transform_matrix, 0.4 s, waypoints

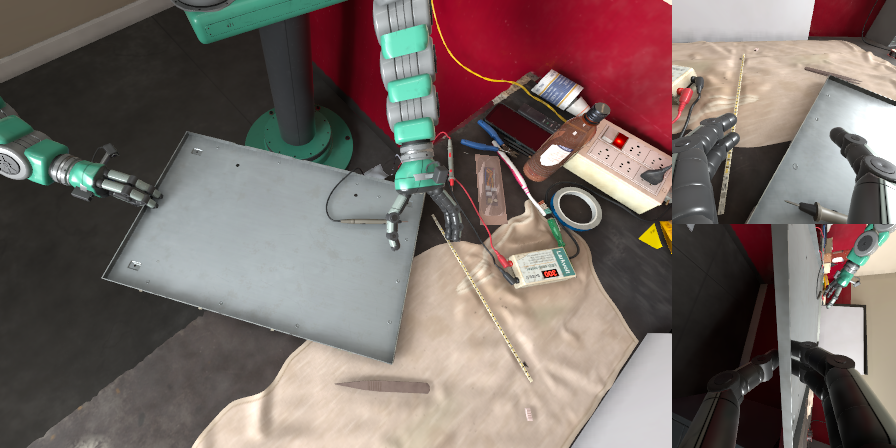R 518 -520 768, 62 70 -34, 22 26 94, 0, tips 0 -10 145, 12 6 146, -12 6 146. L 860 -69 811, 82 -28 -50, -26 -96 10, 102, tips 0 60 146, 12 -59 147, -12 -58 147. Camera 978 -338 1395, -34 20 -92, 46 89 2
right matrix: -0.750 0.218 0.624 0.518 0.661 0.261 0.704 -0.520 -0.009 0.940 -0.340 0.768; gripper: 0.000; thumb: 0.000 -0.010 0.145; index: 0.012 0.006 0.146; middle: -0.012 0.006 0.146
left matrix: 0.506 -0.261 0.822 0.860 -0.048 -0.960 -0.276 -0.069 0.861 0.100 -0.498 0.811; gripper: 0.102; thumb: 0.000 0.060 0.146; index: 0.012 -0.059 0.147; middle: -0.012 -0.058 0.147

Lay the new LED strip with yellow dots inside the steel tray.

right matrix: -0.750 0.221 0.624 0.518 0.662 0.263 0.702 -0.521 -0.009 0.939 -0.343 0.768; thumb: 0.000 0.004 0.138; index: 0.012 -0.001 0.143; middle: -0.012 -0.006 0.141
left matrix: 0.664 -0.182 0.726 0.859 -0.061 -0.980 -0.190 -0.063 0.746 0.082 -0.661 0.814; gripper: 0.075; thumb: 0.000 0.050 0.146; index: 0.012 -0.042 0.145; middle: -0.012 -0.039 0.141
